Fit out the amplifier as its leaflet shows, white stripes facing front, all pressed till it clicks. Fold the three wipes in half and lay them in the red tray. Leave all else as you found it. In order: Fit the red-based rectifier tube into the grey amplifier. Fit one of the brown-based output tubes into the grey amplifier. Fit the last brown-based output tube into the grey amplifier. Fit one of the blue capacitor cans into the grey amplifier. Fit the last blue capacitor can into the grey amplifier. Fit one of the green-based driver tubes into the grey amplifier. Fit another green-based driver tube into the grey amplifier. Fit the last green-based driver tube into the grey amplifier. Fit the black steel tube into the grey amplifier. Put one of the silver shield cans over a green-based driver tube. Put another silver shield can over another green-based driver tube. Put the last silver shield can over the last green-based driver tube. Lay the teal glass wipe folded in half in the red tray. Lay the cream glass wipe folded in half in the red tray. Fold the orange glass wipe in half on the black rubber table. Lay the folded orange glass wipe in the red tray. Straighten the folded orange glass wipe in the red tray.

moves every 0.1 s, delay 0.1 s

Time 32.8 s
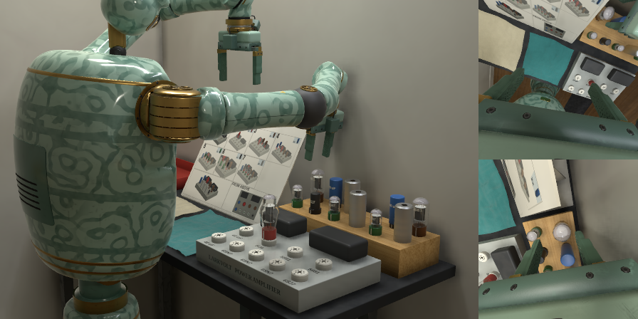C513 R555604693488598513577501564056e540554617 L503551690500600501573501432110e437505719

hold
hold
R500499500
hold
hold
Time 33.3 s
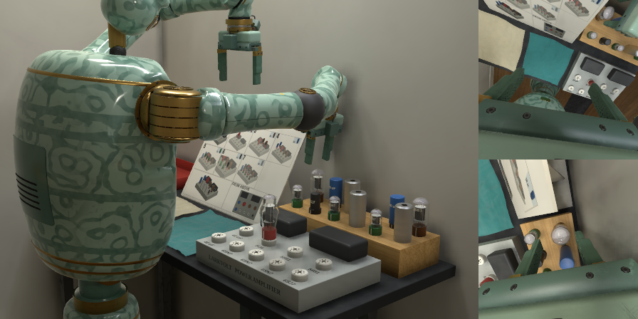C513 R555605694489599513577500563056e539556618 L503550690500600501573501432110e437505719

R501507501
R501515502
R501522502
R500526501
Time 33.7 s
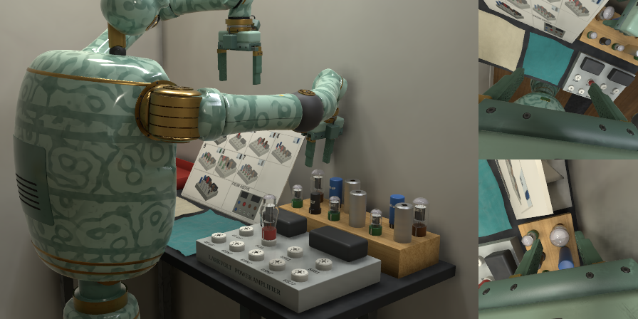C513 R555610695489599513577500563056e538559620 L503550690500600501573501432110e437505719

R500528500
R500526500
R500521500
R500514500
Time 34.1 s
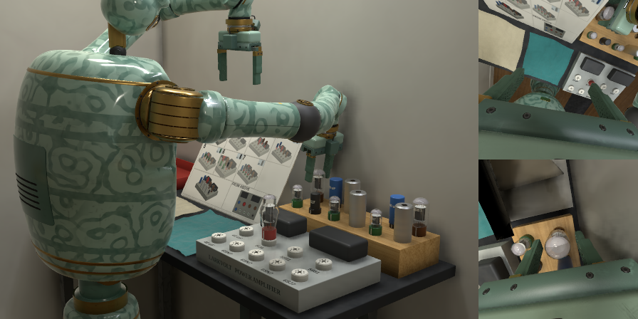C513 R555620695489598513577500563056e537563620 L503550690500600501573501432110e437505719

R499506500
hold
hold
hold
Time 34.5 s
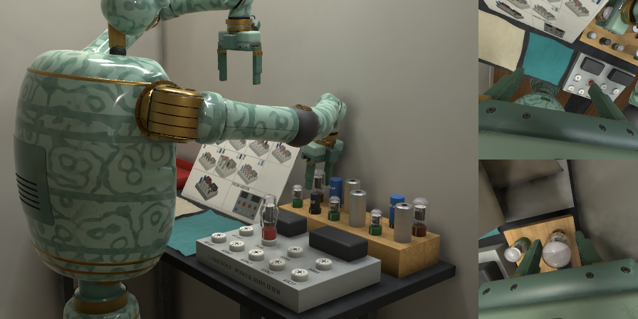C513 R555624695489599513577500563056e536565620 L503550690500600501573501432110e437505719

R500499500500500500492
hold
R500499500500500500492
Re500496499
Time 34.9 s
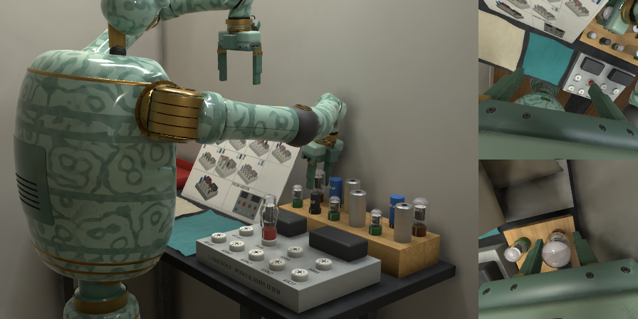C513 R555623695489598513577500563040e536565620 L503550690500600501573501432110e437505719

R499499499500500500492
hold
hold
R500500500500500500492
R500499500500500500492
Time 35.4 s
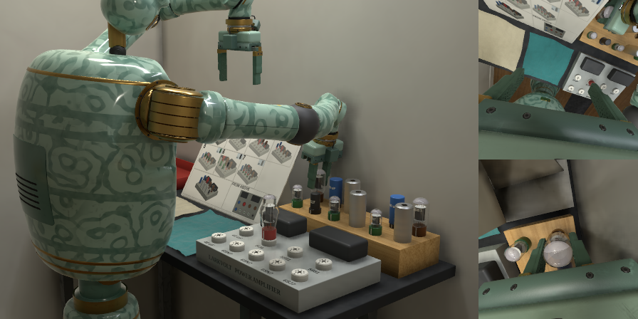C513 R555623695489599513577500563037e536564620 L503551690500600501573501432110e437505719

hold
hold
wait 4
R499493499
R499487499
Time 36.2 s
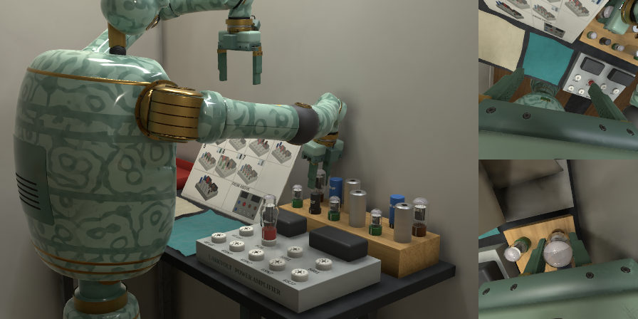C513 R555623695489599513577500563037e536564620 L503550690500600501573501432110e437505719

R500480499
R500474499
R500467499
R499461499
